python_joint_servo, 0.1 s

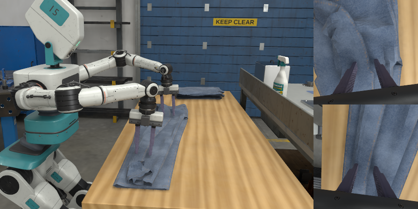R joints 101 37 -98 79 -79 94 -50, 525 -232 33, -8 0 -100, 100 2 -8, 44. L joints -66 143 56 68 -67 76 111, 591 319 31, 8 0 -100, 100 -3 8, 49. Torso joints 216. Base. Camera 682 -1308 517, -10 96 -26, 99 10 1
right.servo_j([1.756, 0.650, -1.704, 1.374, -1.374, 1.638, -0.876])
right.gripper.move(0.044)
left.servo_j([-1.158, 2.489, 0.969, 1.183, -1.166, 1.322, 1.936])
left.gripper.move(0.049)
torso.move(0.216)
base.move(0.000, 0.000, 0.000)

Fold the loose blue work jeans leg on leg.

right.servo_j([1.746, 0.663, -1.708, 1.403, -1.394, 1.609, -0.863])
left.servo_j([-1.166, 2.484, 0.961, 1.194, -1.178, 1.285, 1.947])
left.gripper.move(0.050)
